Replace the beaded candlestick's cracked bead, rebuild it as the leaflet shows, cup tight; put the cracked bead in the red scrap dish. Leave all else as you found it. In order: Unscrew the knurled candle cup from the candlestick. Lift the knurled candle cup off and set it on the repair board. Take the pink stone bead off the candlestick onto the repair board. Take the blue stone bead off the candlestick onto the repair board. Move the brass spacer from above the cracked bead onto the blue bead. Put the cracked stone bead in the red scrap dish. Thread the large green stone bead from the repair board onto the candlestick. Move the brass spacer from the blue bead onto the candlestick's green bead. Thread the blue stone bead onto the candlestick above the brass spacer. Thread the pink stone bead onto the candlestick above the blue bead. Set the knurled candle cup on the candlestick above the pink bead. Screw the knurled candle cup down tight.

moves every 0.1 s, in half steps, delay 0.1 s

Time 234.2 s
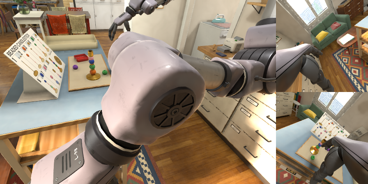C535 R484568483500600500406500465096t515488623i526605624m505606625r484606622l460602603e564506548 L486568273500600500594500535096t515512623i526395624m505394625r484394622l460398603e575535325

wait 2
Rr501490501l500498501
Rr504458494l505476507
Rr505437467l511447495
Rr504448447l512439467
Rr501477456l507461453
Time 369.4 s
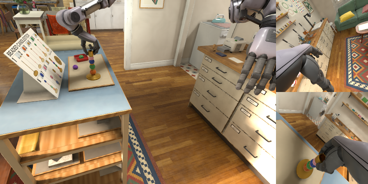C535 R440589469500600500585500553024t515526625i522565625m505565625r489540566l473538559e475507499 L586551345500600500550500586096t515512623i526395624m505394625r484394622l460398603e622518441

R500502500500524500500t504531488i499485495r500500497
R500504502500550500500t505531488i499484495m500487494r500500497l500500498
R500504502500578500500l500500498
R500504502500600500500r500500497l500500498
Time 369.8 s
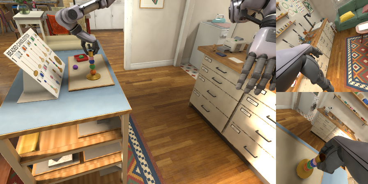C535 R439589469499600500596501528021t514528624i522565625m505564624r489540562l473538556e474508502 L586551345500600500550500586096t515512623i526395624m505394625r484394622l460398603e622518441

R501504504498606500500m500487495r500501497l500500498
R501504504498610500500
R501504504498612498500r500501497l500501498
R503504504498612498500
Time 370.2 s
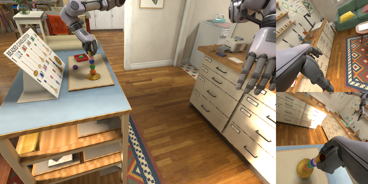C535 R439589469499600501582501442021t514528624i522565625m505564625r488541558l473538553e474521532 L586551345500600500550500586096t515512623i526395624m505394625r484394622l460398603e622517441

R503504504498612500500
R503504504498612500500r500501499l500501498
R505504503498610500500
R505506503498608502500
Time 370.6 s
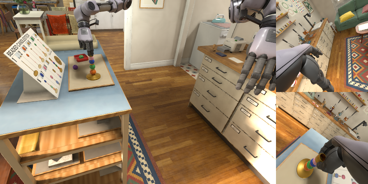C535 R439589469501600501512501401021t514529624i522565625m505564625r488542556l472539551e486527552 L586551345500600500550500586096t515512623i526395624m505394625r484394622l460398603e622517441

R504506501498610502500
R504504501500610502500
R504504501500608502500
R504504501500610502500
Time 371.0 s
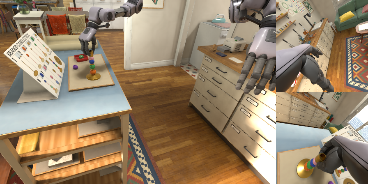C535 R439589470501600500436501423021t514529624i522566625m505564625r488543556l472539551e505532551 L586551345500600500550500586096t515512623i526395624m505394625r484394622l460398603e622518441

R504504501502612502500
R504506499502610502500
R504504499502610502500
R504504499502610502500
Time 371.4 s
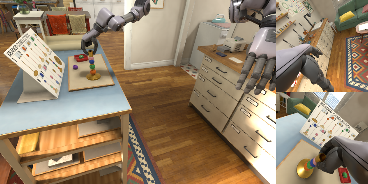C535 R440589470501600499400501496021t514529624i522566625m505564625r488543556l472539551e514532535 L586551345500600500550500586096t515512623i526395624m505394625r484394622l460398603e622518441

R502504500502604502500
R502504500502598500500
R502504500502588500500
R500504500502582500500
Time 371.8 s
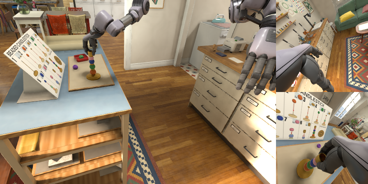C535 R440589469499600499422500563021t513529624i522565625m505564625r488543556l472539551e509528518 L586551345500600500550500586096t515512623i526395624m505394625r484394622l460398603e622518441

R500504500502576498500t507530488i499483494l500501500
R502504500502568498500
R502504502502560500500
R500504502502554500500
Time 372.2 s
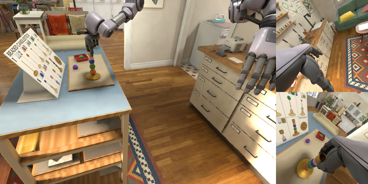C535 R440589469499600500464500593021t513528624i522565625m505564625r488543556l472540551e500522506 L586551345500600500550500586096t515512623i526395624m505394625r484394622l460398603e622518441

R500504502502550498500
R500504502500544498500
R500502502500540498500
R500502502500538498500
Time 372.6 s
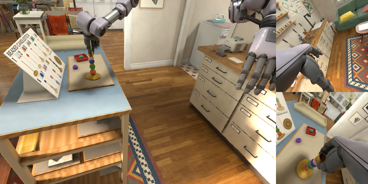C535 R439589469500600500497500600021t513528624i522565625m505564625r488543556l472540551e493517500 L586551345500600500550500586096t515512623i526395624m505394625r484394622l460398603e622518441

R500504502500534500500t509530488
R502504502500528500500
hold
R500502502500506498500
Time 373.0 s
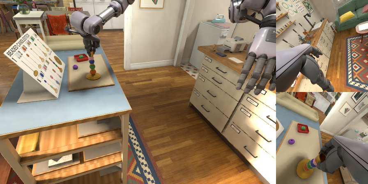C535 R439589469500600500515500599021t513528624i522565625m505564625r488543556l472540551e489513498 L586551345500600500550500586096t515512623i526395624m505394625r484394622l460398603e622518441

hold
Rt510531488
Rt508524492i499487496m500490496
Rt502508498i500496499m500496499
Rt498500500i500501500m500501500
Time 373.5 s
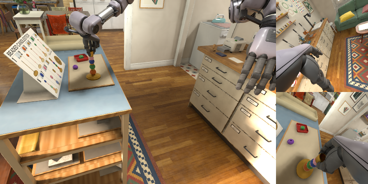C535 R439589469500600500516500599022t516528624i522565625m505564625r488543556l472540551e488513498 L586551345500600500550500586096t515512623i526395624m505394625r484394622l460398603e622518441

R502500500t498500500
Rt499500500i500501500m500501500
R502500500i500501500m500501500
R502498500500498500500t499498499i500503500m500503500
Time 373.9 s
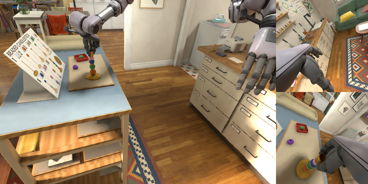C535 R439589469500600500516500599026t514525625i522567625m505566625r488543556l472540551e488513498 L586551345500600500550500586096t515512623i526395624m505394625r484394622l460398603e622518441

R502494500500486500500t500494499i501507500m500507500r500499503l500499502
R500486500500472500500t501490499i501510500m500510500r500498506l501498505
R500474502500466500500t502490500i501511500m500511500r500497507l501497506
R501460506500464502500t501490501i501511500m500511500r500499506l500498505
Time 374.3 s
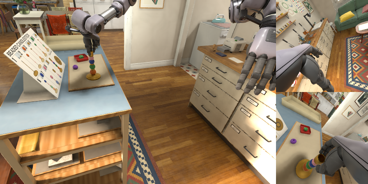C535 R440586469500600500499500600045t514517624i523577625m505576625r489540561l473538555e493517501 L586551345500600500550500586096t515512623i526395624m505394625r484394622l460398603e622518441

R505444519500454502500t501490501i501510500m500511500r500500504l500500504
R509432535500440500500t500490500i501511500m500511500
R516432556500428500500t500489500i501511500m500511500l500500502
R521438570502426500500t500489500i501511500m500511500r500500501
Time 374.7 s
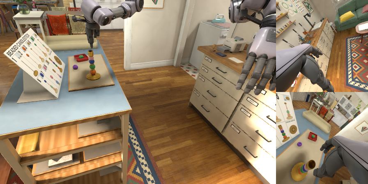C535 R441574475500600499464501593067t515506624i524588626m505588625r489540565l473538559e501524511 L586551345500600500550500586096t515512623i526395624m505394625r484394622l460398603e622517441

R522450580502434502500t500489500i501511500m500511500
R521458584502448502500t500489499i501510499m500511500
R523466584502470500500t500491499i501508499m500510500
R521472576500490500500
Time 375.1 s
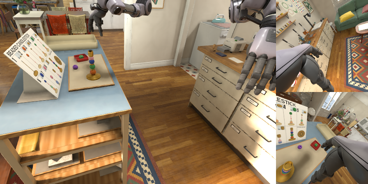C535 R447562495500600500426500568096t514490624i526604625m505603625r489540566l473537560e517533537 L586551345500600501550499586096t515512623i526395624m505394625r484394622l460398603e622517441

R514482555
R509490535
R504496514
R501498504
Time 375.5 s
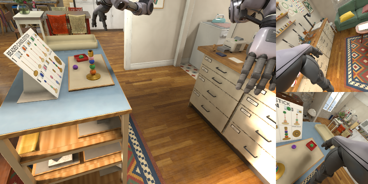C535 R449560503500600500426500567096t515488623i526606624m505606625r489540566l473537560e519533545 L586551345500600500550500586096t515512623i526395624m505394625r484394622l460398603e622517441

hold
hold
hold
hold
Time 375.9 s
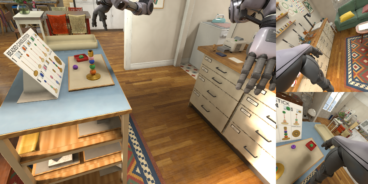C535 R449559503500600500426500567096t515488623i526606624m505606625r489540566l473537560e519533545 L586551345500600500550500586096t515512623i526395624m505394625r484394622l460398603e622518441

hold
hold
hold
hold
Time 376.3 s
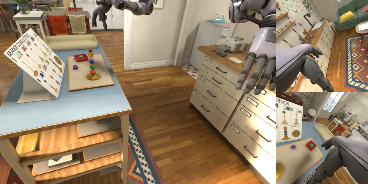C535 R449559503500600500426500567096t515488623i526606624m505606625r489540566l473537560e519533545 L586551345500600500550500586096t515512623i526395624m505394625r484394622l460398603e622518441

hold
hold
hold
hold
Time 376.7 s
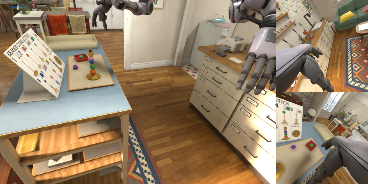C535 R449559503500600500426500567096t515488623i526606624m505606625r489540566l473537560e519533545 L586551345500600500550500586096t515512623i526395624m505394625r484394622l460398603e622518441

done
